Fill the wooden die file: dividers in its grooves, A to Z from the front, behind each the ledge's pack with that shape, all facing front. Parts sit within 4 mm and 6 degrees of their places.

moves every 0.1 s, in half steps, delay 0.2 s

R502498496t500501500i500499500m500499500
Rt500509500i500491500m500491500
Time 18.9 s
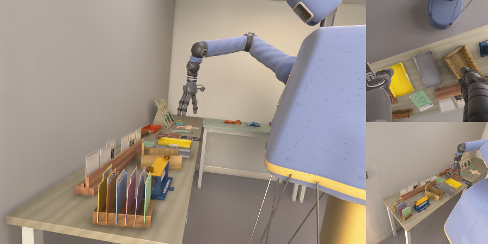C510 R513538561500600500453500412152t500408677i515590678m485590678e603419612

Rt500512500i500488500m500488500
R500496498t500511500i500489500m500489500
Rt500509499i500490499m500490499
Rt500507499i500489499m500489499
Rt500506500i500489500m500489500
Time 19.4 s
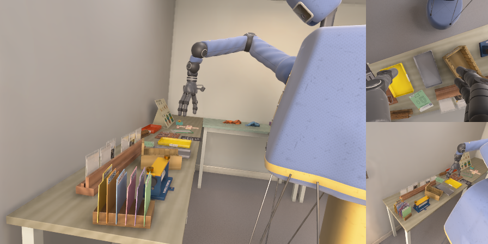C510 R513538561500600500453500412134t500421677i515577679m485577679e603420612

Rt500506500i500488500m500488500
Rt500507500i500488500m500488500
Rt500508500i500488500m500488500
Rt500508500i500488500m500488500
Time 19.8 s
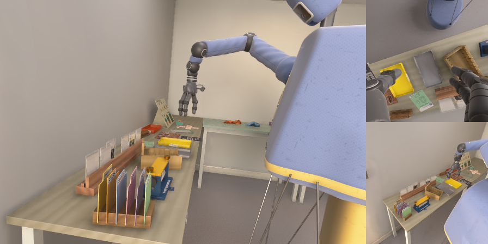C510 R513538561500600500453500412109t500430677i515561678m485561678e603420612

Rt500509500i500488500m500488500
Rt500509500i500488500m500488500
Rt500509500i500488500m500488500
Rt500509500i500488500m500488500
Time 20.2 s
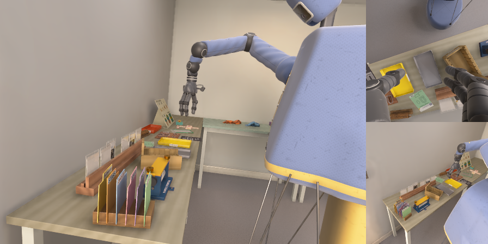C510 R513538561500600500453500412088t500439677i515549678m485549678e603420612

Rt500510500i500488500m500488500
Rt500512500i500488500m500488500
Rt500512500i500488500m500488500
Rt500512500i500488500m500488500
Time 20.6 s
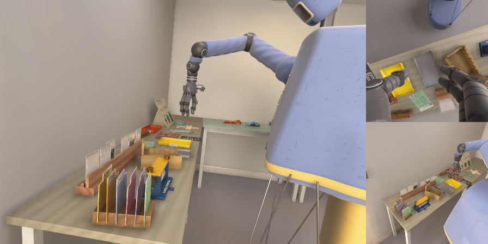C510 R513538561500600500453500412062t500450677i515535678m485535678e603420612

Rt500512500i500488500m500488500
Rt500512500i500488500m500488500
Rt500512500i500495500m500495500
Rt500512500i500495500m500495500
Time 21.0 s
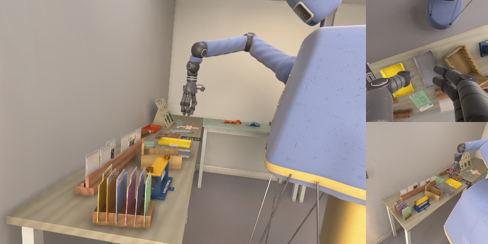C510 R513538561500600500453500412033t500465677i515521678m485521678e603420612

Rt500512500
Rt500501499i500497499m500497499
Rt500504498i500495498m500495498
Rt500501500i500499500m500499500
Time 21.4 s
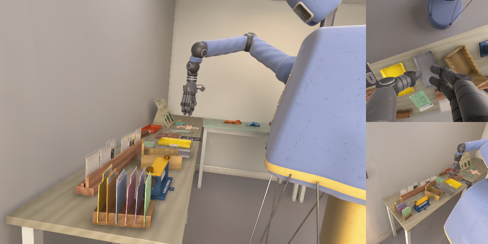C510 R513538561500600500453500412013t500479677i515515678m485515678e603420612

Rt500507499i500497499m500497499
Rt500509497i500495498m500495498
Rt500511496i500492497m500492497
Rt500498501i500502501m500502501
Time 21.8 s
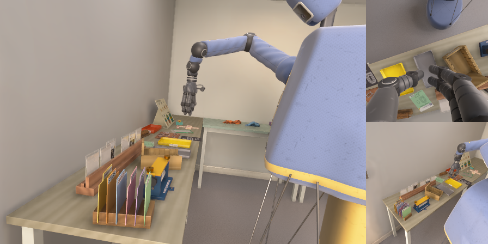C510 R513538561500600500453500412004t500484675i515511677m485511677e603420612

Rt500499501i500501501m500501501
Rt500495503i500507502m500507502
Rt500498502
Ri500504501m500504501
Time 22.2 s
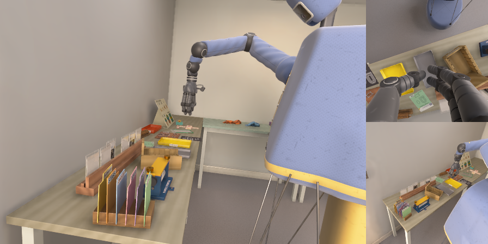C510 R513538561500600500453500412002t500486675i515511677m485511677e603420612

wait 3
R502496494
hold
hold
R502496496
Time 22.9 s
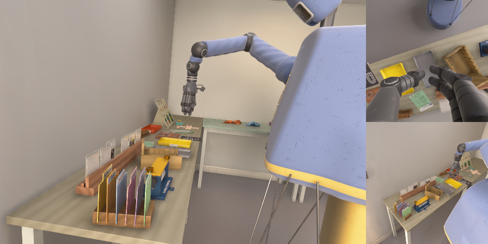C510 R513538561500600500453500412008t500484677i515514678m485514678e603419612

hold
B500500501
B500500511
B500500528
B500500545
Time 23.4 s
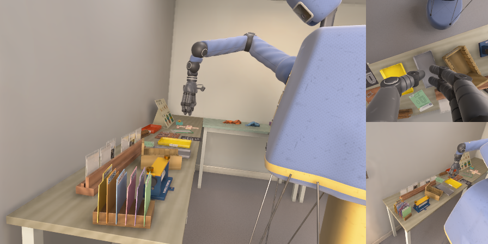C510 R510538558500600499455500411008t500484677i515514678m485514678e601419612

B500500555
B500500555
B500500548
B500500534
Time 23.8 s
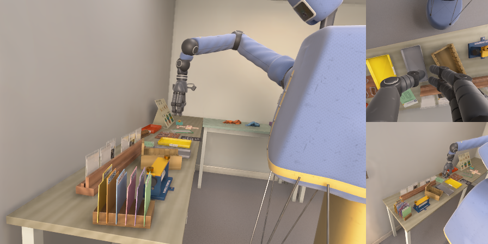C510 R494538540501600500468500405008t500484677i515514678m485514678e575419605

B500500516
hold
hold
hold
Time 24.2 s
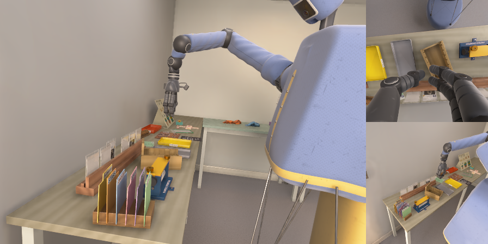C510 R488538532500600500474500404008t500484677i515514678m485514678e565419602

hold
R499502470500490500500
R501506442500476500500
R498510410500464500500e447494461
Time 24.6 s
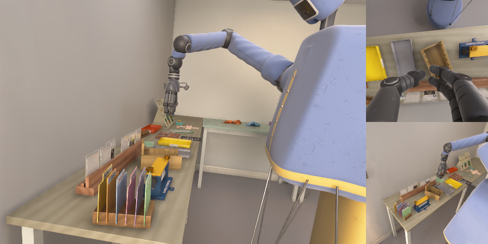C510 R488539528500600500479500402008t500484677i515514678m485514678e563419601

R496512388498454500500e435490447
R498514376498448500500e429492437
R497514374496448500500e429496433
R497516372496446500500e427498429
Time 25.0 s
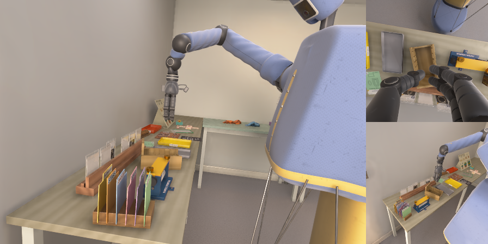C510 R487542505501600499513499401008t500484677i515514678m485514678e550416589

R498514376496446500500e428500423
R497514374496448500500e428502417
R497516374496448500500e430504413
R495516372496448500500e434504407
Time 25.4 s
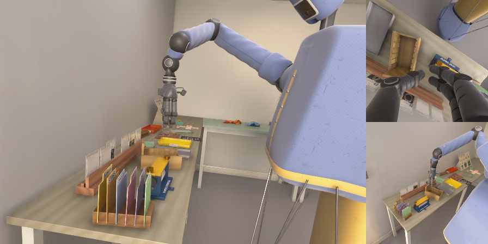C510 R486545482502600498546497411008t500484677i515514678m485514678e534415570

R496516376498448498500e438506403
R497514374498448498500e442508399
R497514374496446500500e446508395
R497516374496446500500e452508391
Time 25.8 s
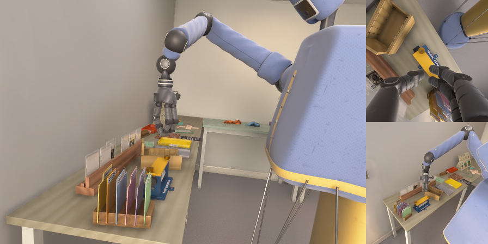C510 R485549455504600498576495436008t500484677i515514678m485514678e520415548

R498516376498448498500e458508387
R498516376498450498500e464510383
R496514378498450500500e470510385
R498520384498454500500e474514386
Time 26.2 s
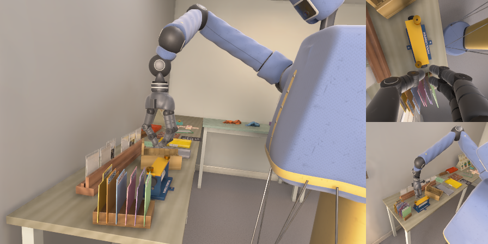C510 R484553428507600499595493470008t500484677i515514678m485514678e510416521

R498526396498464500500e478520396
R498532418498476500500e480526418
R499530444498486500500
R501518472
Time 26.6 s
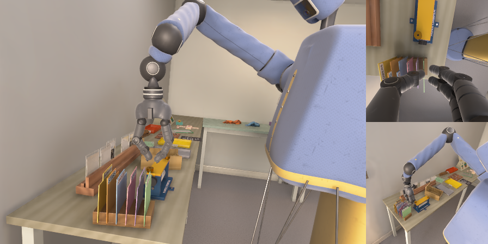C510 R483560405508600501600492499008t500484677i515514678m485514678e506419498

R502506490
hold
hold
hold
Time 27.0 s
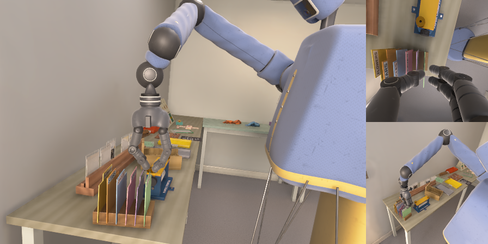C510 R483562402508600500600492500008t500484677i515514678m485514678e504421495

hold
R498508496
R496520496500498500500
R498522496
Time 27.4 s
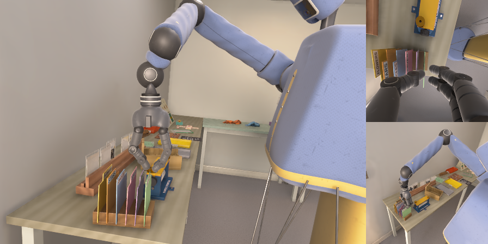C510 R483562402508600500600492500008t500484677i515514678m485514678e504422495

R500520498
R502518500
R502516500
R502510500
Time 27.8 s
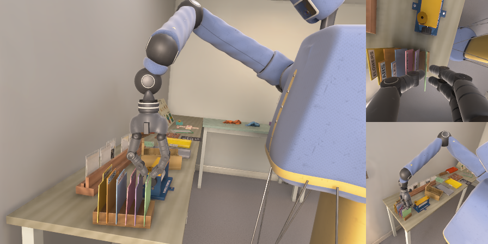C510 R482568402508600500600492501008t500484677i515514678m485514678e502425494

hold
hold
hold
Rt500498501
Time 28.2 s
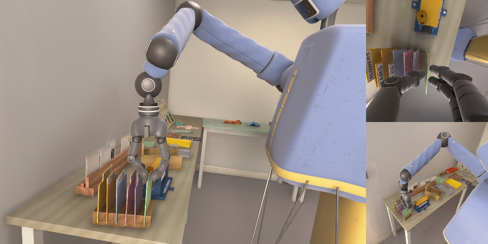C510 R482569402508600500600492501006t500486676i515514678m485514678e502426494

Rt500497501
R502498498
hold
Rt500497501
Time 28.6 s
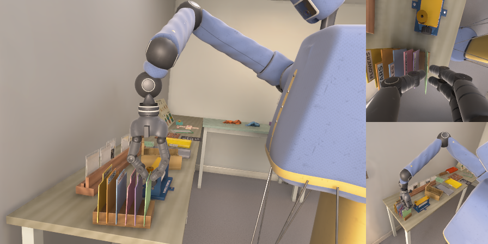C510 R482569402508600500600492501007t500485676i515514678m485514678e502426494

hold
hold
hold
hold
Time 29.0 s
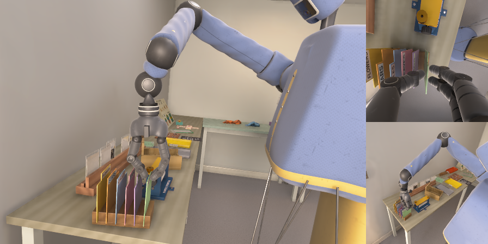C510 R482569402508600500600492501008t500484677i515514678m485514678e502426494

Rt500502500i500498500m500498500
Rt500505500i500496500m500496500
Rt500506500
Rt500506500i500496500m500496500
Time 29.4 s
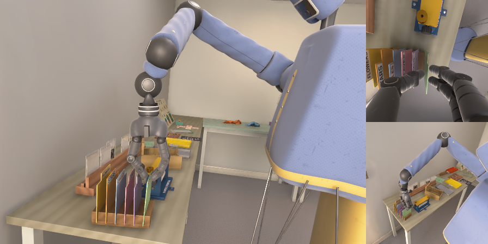C510 R482569402508600500600492501003t500486677i515512678m485512678e502426494

Rt500505500i500496500m500496500
Rt500502499i500499500m500499500
Rt500506497i500496498m500496498
R502476500t500510494i500493496m500493496
R502448498t500512494i500491496m500492496
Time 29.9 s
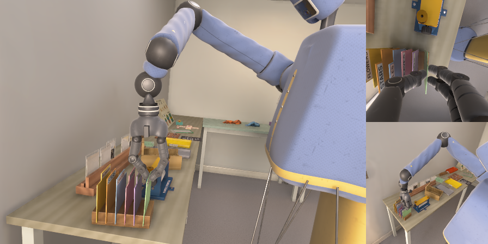C510 R482569402508600500600492501000t500489677i515511679m485511678e502426494

R502412498m500491497e528444507
R504384500
R502368500
R502372500
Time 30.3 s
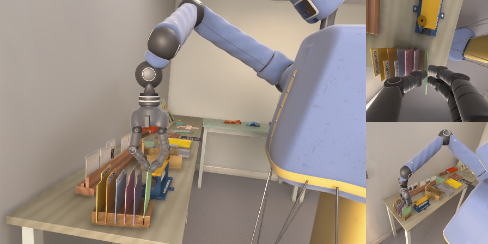C510 R482551402507600500600493501000t500490676i515510677m485510678e508415496

R500386512e544434515
R503406528
R503438558500496500500
R504470590
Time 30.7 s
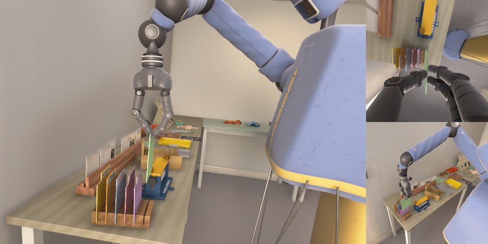C510 R482530404507600500600493501000t500490676i515510677m485510678e518400501

R504490614498494498500
R505498626498494498500e528494611
R505500630498494498500e536492611
R507498628498494500500e540494609
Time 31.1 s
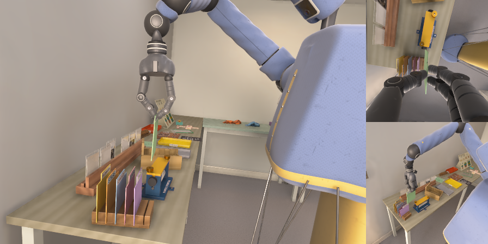C510 R483524428507600498600493505000t500490676i515510677m485510678e523397523

R507496626498494500500e544498607
R507496628500494500500e548500601
R505498628500494498500e550502597
R505498628498494498500e554504593
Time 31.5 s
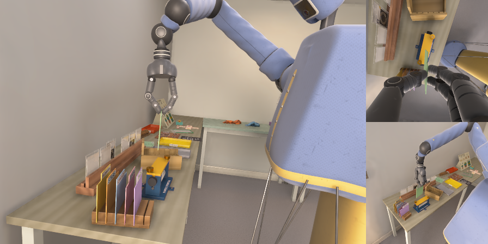C510 R484524452508600496599493509000t500490676i515510677m485510678e534396547

R505498626498494500500e556506589
R505498626500494500500e560506583
R505498626500494500500e560508577
R505496626500494500500e561510575
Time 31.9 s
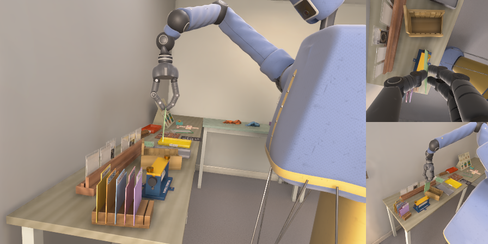C510 R485524481508599494599493514000t500490676i515510677m485510678e547397567

R504496622500494500500e559510567
R504498618500496498500e547536575
R504518598500496498500e527554571
R501544574
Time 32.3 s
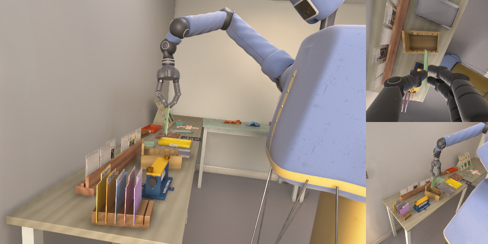C510 R486524512509599492598493519000t500490676i515510677m485510678e560401584

R501576542502498500500
R500598512
R502592498e460570523
R502572496e469570527
